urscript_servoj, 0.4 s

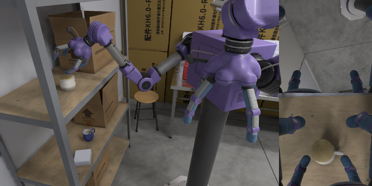R joints 50 1 97 26 -122 -162, 781 -342 653, 71 -29 -64, -70 -36 -62, 116, tips 0 -67 179, 68 0 179, 0 68 179, -68 0 179. L joints 24 135 129 -72 102 -95, 329 364 694, 0 0 -100, 0 -100 0, 195, tips 0 110 179, 110 0 179, 0 -110 179, -110 0 179. Camera 689 711 1001, -27 -83 -49, -95 31 0
servoj([0.8812, 0.0164, 1.6900, 0.4558, -2.1379, -2.8335]) # right
rq_move(104) # right
set_thumb([0.000, -0.067, 0.179]) # right
set_index([0.068, 0.000, 0.179]) # right
set_middle([0.000, 0.068, 0.179]) # right
set_ring([-0.068, 0.000, 0.179]) # right
servoj([0.4181, 2.3609, 2.2513, -1.2615, 1.7855, -1.6656]) # left
rq_move(0) # left
set_thumb([0.000, 0.110, 0.179]) # left
set_index([0.110, 0.000, 0.179]) # left
set_middle([0.000, -0.110, 0.179]) # left
set_ring([-0.110, 0.000, 0.179]) # left

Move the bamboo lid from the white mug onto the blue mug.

servoj([0.9805, -0.0410, 1.5440, 0.3584, -2.2341, -2.8036]) # right
set_thumb([0.000, -0.068, 0.179]) # right
servoj([0.4198, 2.3522, 2.2504, -1.2661, 1.7898, -1.6641]) # left
